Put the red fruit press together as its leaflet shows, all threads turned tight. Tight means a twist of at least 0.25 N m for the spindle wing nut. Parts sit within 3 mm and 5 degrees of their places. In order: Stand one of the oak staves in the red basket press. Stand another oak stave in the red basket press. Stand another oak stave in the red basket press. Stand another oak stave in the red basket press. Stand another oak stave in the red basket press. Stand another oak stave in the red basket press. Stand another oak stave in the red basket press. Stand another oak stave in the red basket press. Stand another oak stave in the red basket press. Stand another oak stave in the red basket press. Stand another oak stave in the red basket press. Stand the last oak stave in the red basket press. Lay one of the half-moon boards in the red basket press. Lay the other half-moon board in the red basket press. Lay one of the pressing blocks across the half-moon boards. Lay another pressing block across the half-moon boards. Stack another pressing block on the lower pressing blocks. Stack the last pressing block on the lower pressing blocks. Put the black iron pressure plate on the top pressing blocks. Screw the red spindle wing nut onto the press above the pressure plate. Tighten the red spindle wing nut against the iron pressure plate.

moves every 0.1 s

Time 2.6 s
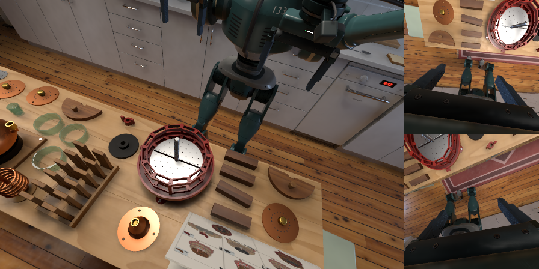C553 R493570404501600500412501547110e445528459 L556567346501600500412500548110e631523348

hold
B500499502
B500496507
B500491514
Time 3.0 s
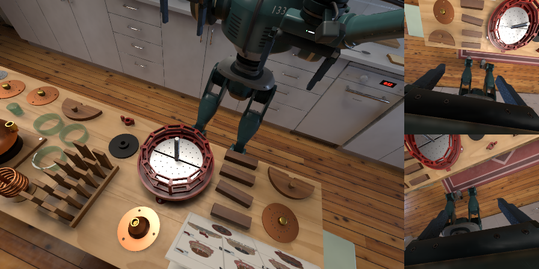C553 R493569403501600500411501546110e444528458 L557567346500600500411500546110e631523349

B500487521
B499483527
B499480533
B500476539
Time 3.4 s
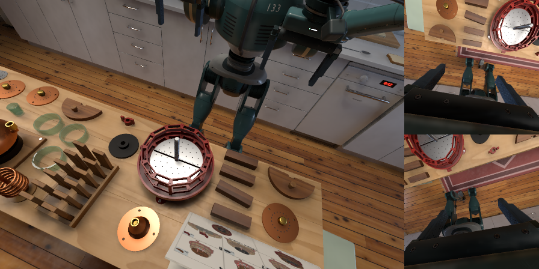C553 R491569401501600500408501538110e437528452 L559567349500600500408500538110e633523358

B500473544
B500470549
B500468553
B500465557
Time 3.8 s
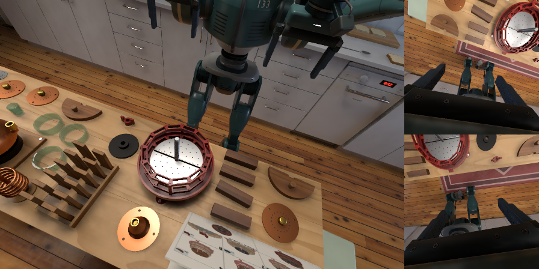C553 R487569395501600500403501523110e427528438 L563567355500600500403500524110e634523374

B500464559
B501463560
B501463561
B500462562
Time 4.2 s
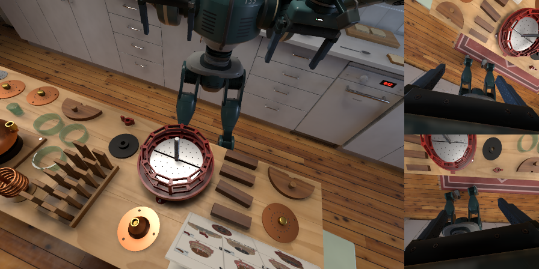C553 R483570388501600501400501505110e417528419 L565567363500600500400500505110e632523394

B500463561
B500463560
B501465557
B500467554
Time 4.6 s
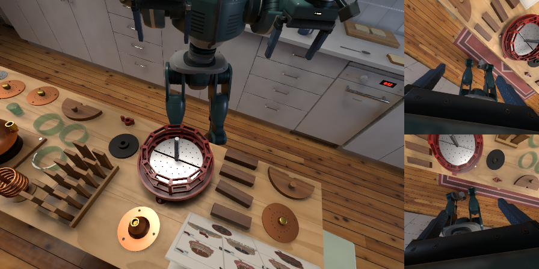C553 R481570381501600501401501487110e410528399 L566567371500600500401500487110e626523414

B500469550
B500472546
B500475542
B500478536
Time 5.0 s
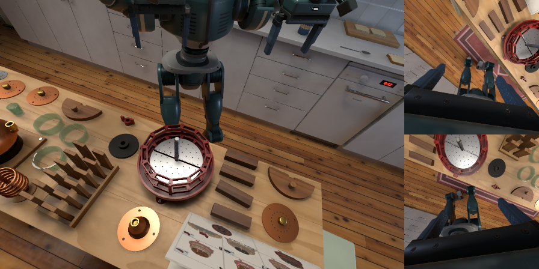C553 R481570375501600501404501473110e408528383 L567567377500600500404500474110e620523428

B500481530
B500485524
B499490518
B499494510
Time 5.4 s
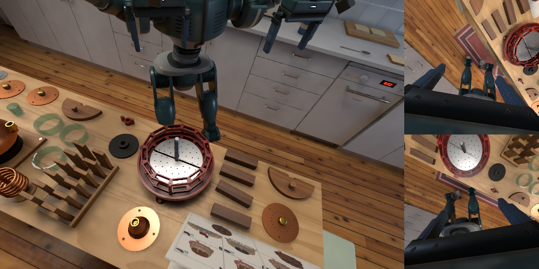C553 R481570372501600501406501467110e407528374 L566567380500600500405500467110e615523436

hold
hold
hold
hold
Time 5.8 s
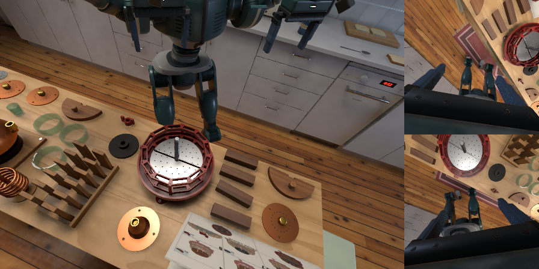C553 R481570372500600501406501467110e407528373 L566567380500600500406500467110e615523436

hold
R499501500500501500460
R497504497500504500460
R494508494500508500460
R489515489500516500460
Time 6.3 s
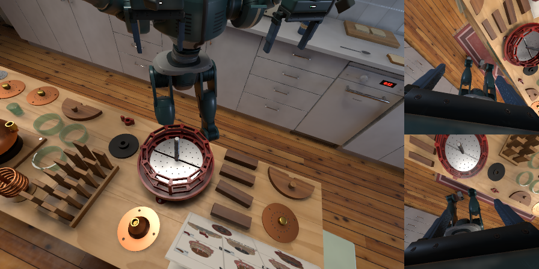C553 R479571371500600501404501473090e406529374 L566567380500600500406500467110e615523436

R483521484500523500460
R479526480500528500460
R477529478499532500460e479518508
R476530478499533500463e480517510
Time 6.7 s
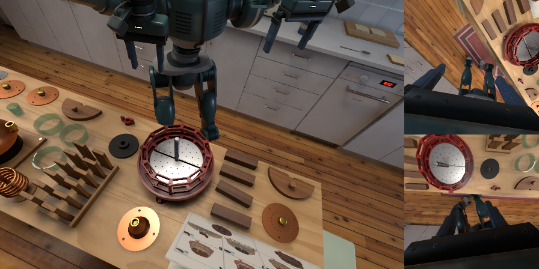C553 R471582363501600501401501514054e398537376 L566567380500600500406500467110e615523436

R476529478499533500500
R477530477500533500500
R477530477500532501500
R476530478499532501500
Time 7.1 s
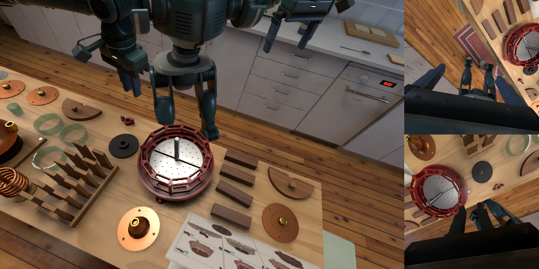C553 R461596354501600501420500560026e391546379 L566567380500600500406500467110e615523436

R476530478499533500500
R476530478499533500500
R476530478499532500500e492511507
R477530478499532500500
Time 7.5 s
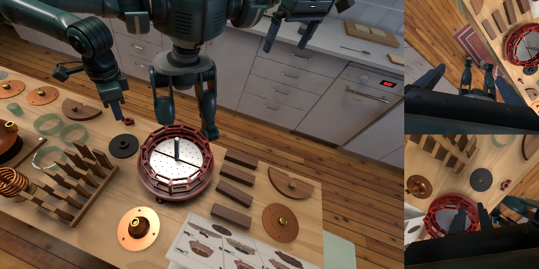C553 R450609344501600500458500591026e386553383 L566567380500600500406500467110e615523436

R477529478499533500500
R477530478500532500500
R477529478500531500500
R479527480499530500500
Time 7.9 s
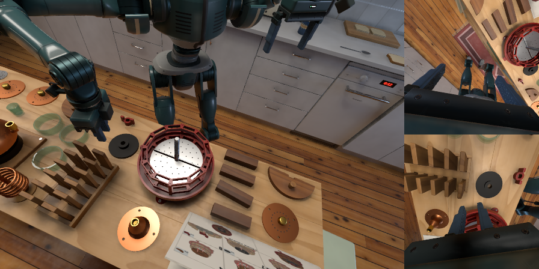C553 R441621336501600501501499600026e385557384 L566567380500600500406500467110e615523436

R482524483499526501500
R487517488500519501500
R492510492499511500500
R496504496499505500500
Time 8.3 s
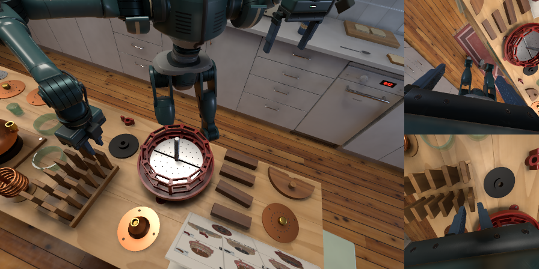C553 R434630329500600500536500593026e385559383 L566567380500600500406500467110e615523436

R499501499
hold
hold
R502504501500500499500
R502509501
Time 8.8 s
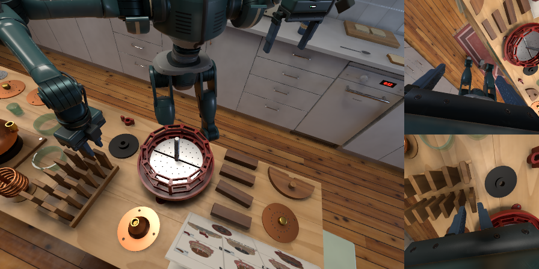C553 R434631329500600500538500593026e385559383 L566567380500600500406500467110e615523436

R502516501501499499500e501506498
R502521501e501510497
R501518501
R500511500500500500474
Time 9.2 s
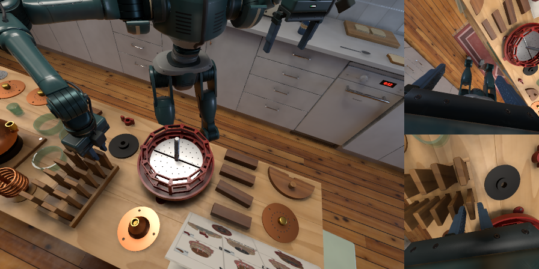C553 R434638329501600501537499593026e386562381 L566567380500600500406500467110e615523436

R500505500
R500503500
hold
hold
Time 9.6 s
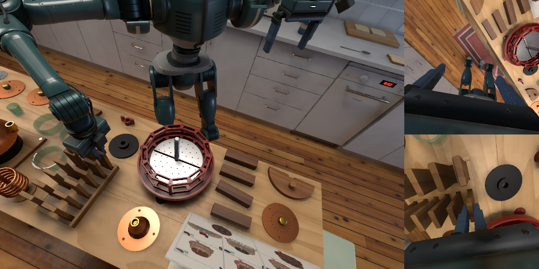C553 R434640329501600501537499593011e386562381 L566567380500600500406500467110e615523436

R500495500
R500487500
R503474499
R508464497
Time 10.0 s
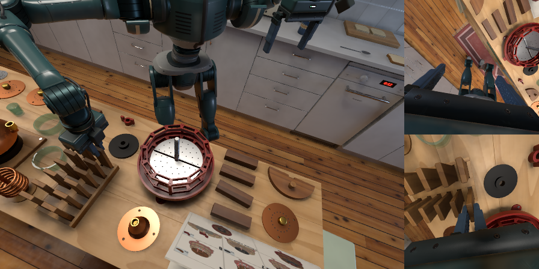C553 R435634329501600501537499593011e385561382 L566567380500600501406500467110e615523436

R518460493
R527461490500500500500
R534463488e522480479
R537467487
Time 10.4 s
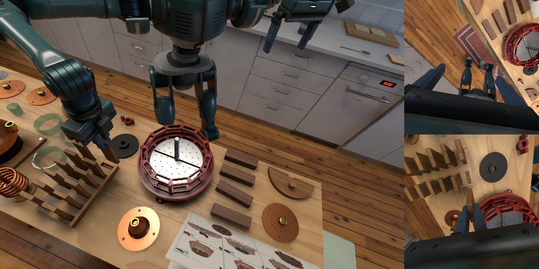C553 R447615324501600501537499593011e391555376 L566567380500600501406501467110e615523436

R539469485500499500500
R540472485
R541473485
R543475484
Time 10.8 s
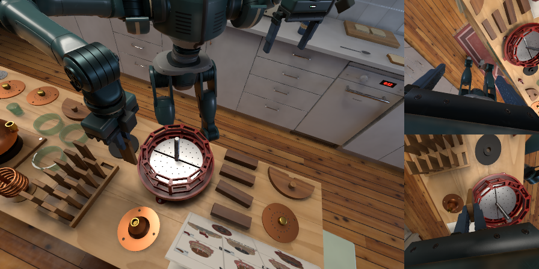C553 R462604318501600501536499593011e405548366 L566567380500600500406501467110e615523436

R544478484499499500500
R544482484
R539489485
R533495488
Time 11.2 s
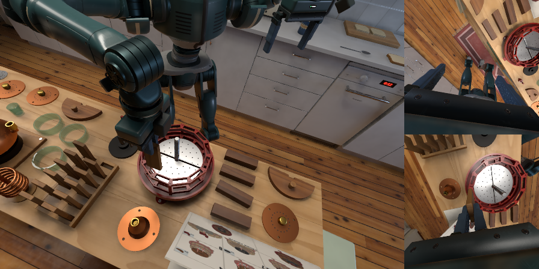C553 R482596310500600500535499594011e423543358 L566567380500600500406501467110e615523436

R521503492
R509508497e510499497
R502506499500500500500
hold
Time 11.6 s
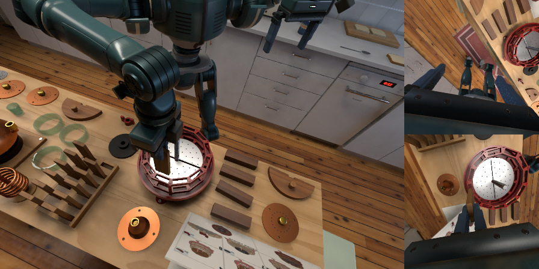C553 R486598308500600500535500594011e429543356 L566567380500600500406500467110e615523436

hold
R498504500
R497509500
R497518500
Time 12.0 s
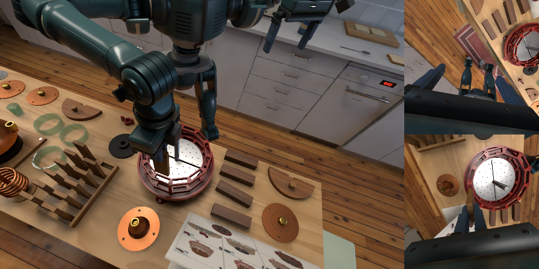C553 R485601308500600500535500594011e429544356 L566567380500600500406500467110e615523436

R499525500
R500524500
R500520500
R500520500
